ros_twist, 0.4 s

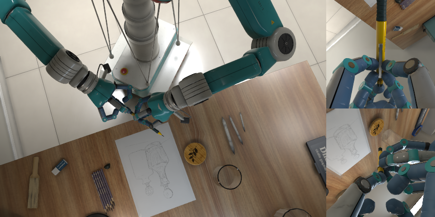R 475 232 234, 7 80 -60, 27 56 78, 5, tips 0 1 123, 19 0 91, 0 19 91, -19 0 91. L 474 272 214, 49 -55 -68, 66 74 -12, 10, tips 0 10 121, 13 0 122, 0 -13 122, -11 0 122. Camera 582 402 1027, -19 -9 -98, -43 90 0

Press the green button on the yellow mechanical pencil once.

right_twist: {linear: {x: 0.001, y: 0.002, z: -0.002}, angular: {x: 0.00, y: 0.00, z: 0.00}}
right_gripper: {position: 0.006}
right_thumb: {thumb_x: 0.000, thumb_y: 0.000, thumb_z: 0.000}
right_index: {index_x: 0.000, index_y: 0.000, index_z: 0.000}
right_middle: {middle_x: 0.000, middle_y: 0.000, middle_z: 0.000}
right_ring: {ring_x: 0.000, ring_y: 0.000, ring_z: 0.000}
left_twist: {linear: {x: 0.000, y: 0.002, z: -0.002}, angular: {x: 0.00, y: 0.00, z: 0.00}}
left_gripper: {position: 0.000}
left_thumb: {thumb_x: 0.000, thumb_y: 0.000, thumb_z: 0.000}
left_index: {index_x: 0.000, index_y: 0.000, index_z: 0.000}
left_middle: {middle_x: 0.000, middle_y: 0.000, middle_z: 0.000}
left_ring: {ring_x: 0.000, ring_y: 0.000, ring_z: 0.000}
